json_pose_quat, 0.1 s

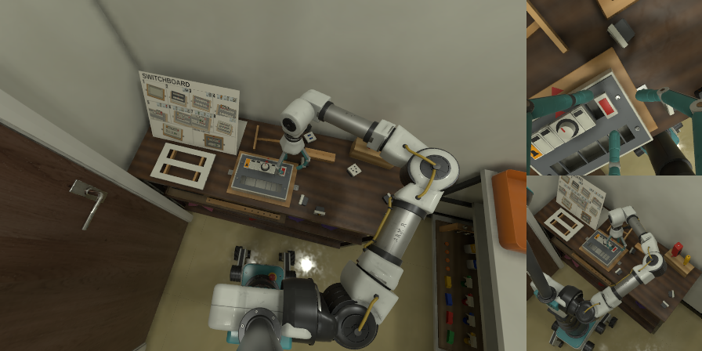R 537 -67 113, -9 -3 -100, -93 -35 9, 63, tips 0 -38 199, 33 19 199, -33 19 199. Base. Camera 163 -1 953, 36 4 -93, 9 -100 0
{"arm": {"position": [0.537, -0.067, 0.113], "rotation": [0.036, 0.821, -0.569, -0.029], "gripper": 0.063, "thumb": [0.000, -0.038, 0.199], "index": [0.033, 0.019, 0.199], "middle": [-0.033, 0.019, 0.199]}, "base": [0.000, 0.000, 0.000]}

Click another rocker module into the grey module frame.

{"arm": {"position": [0.559, -0.093, 0.103], "rotation": [0.057, 0.629, -0.775, 0.026], "gripper": 0.064, "index": [0.033, 0.020, 0.199], "middle": [-0.033, 0.020, 0.199]}}
